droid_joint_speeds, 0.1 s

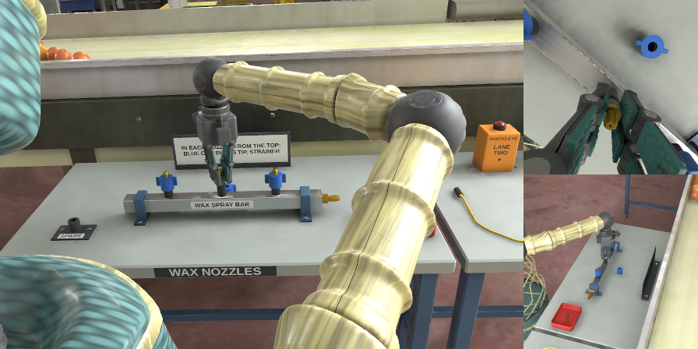R joints 108 21 81 86 -72 -89 -152, 790 41 112, -1 1 -100, 58 -81 -2, 15. Torso joints 449. Camera -160 -287 623, 86 21 -46, 21 -98 -5

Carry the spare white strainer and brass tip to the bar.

[-0.01, 0.00, -0.02, 0.01, -0.01, 0.03, 0.00, 1.00, 0.000]
